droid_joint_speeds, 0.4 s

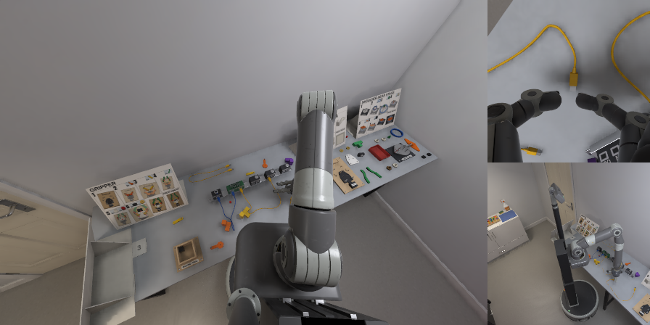R joints 4 62 -17 119 82 17 -172, 438 -145 65, -1 -1 -100, 35 94 -1, 18, tips 0 -22 158, 30 124 157, 0 20 160, -30 119 162. Torso joints 986. Base. Camera 11 159 1043, 56 2 -83, 4 -100 0

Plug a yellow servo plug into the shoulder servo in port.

[0.87, 0.03, 0.89, 0.02, -0.21, -0.92, 0.24, 0.88, 0.000, 0.000, 0.000, 0.000, 0.000, 0.000, 0.000, 0.000, 0.000, 0.000, 0.000, 0.000, 0.003, 0.000, 0.000, 0.000]
